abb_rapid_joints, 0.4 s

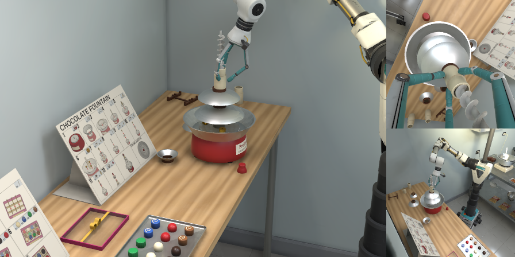R joints -33 131 37 98 -73 68 -130, 579 -301 311, 32 -8 -94, 91 -26 33, 39, tips 0 -21 197, 26 10 199, -26 11 198. Torso joints 389. Base. Camera 596 1836 1078, 4 -91 -42, -100 -5 0
MoveAbsJ [-33.2,131.0,36.9,98.2,-72.6,67.9,-130.0], vmax, fine, tool0;
g_MoveTo 38.8;
Set_thumb [0.0,-20.9,197.2];
Set_index [26.2,10.5,198.6];
Set_middle [-26.1,10.8,198.5];
Set_torso [388.6];
Set_base [0.0,0.0,0.0];

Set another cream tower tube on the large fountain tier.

g_MoveTo 59.6;
Set_thumb [0.0,-38.9,199.4];
Set_index [33.3,19.6,199.6];
Set_middle [-33.2,19.0,199.5];
Set_base [0.0,0.2,0.0];
